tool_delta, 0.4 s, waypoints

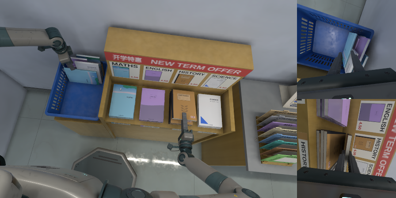R 299 1034 275, 8 25 97, 3 -97 25, 12. L -372 997 557, 1 100 1, -35 0 94, 33. Base. Camera 1248, 8 94 34, 100 -9 0

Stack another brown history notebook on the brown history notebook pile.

R499500500499499500488 L502502512499502497500
